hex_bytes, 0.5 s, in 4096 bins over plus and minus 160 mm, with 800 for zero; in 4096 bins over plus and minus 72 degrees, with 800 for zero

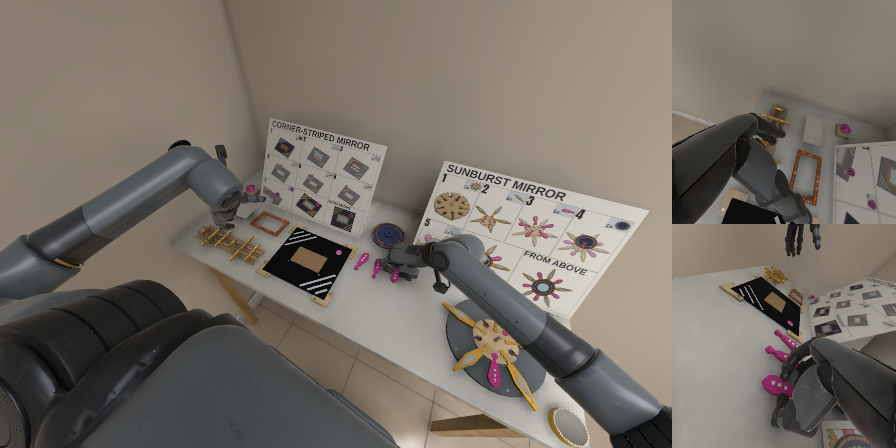R 175 611 358, -6 100 4, -82 -8 57, 8, tips 17 27 108, 25 59 109, 6 44 75, -13 40 66. L -255 447 469, 32 71 63, 89 -45 6, 96, tips 17 13 122, 29 -106 123, 6 -107 125, -18 -107 121. Base. Camera 612, 0 74 67, 100 0 0

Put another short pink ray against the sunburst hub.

800800800800800800FFF8028257F48007DA7EF8008017D18018017CC800800800800800800000800800800800800800800800800800800800800800800
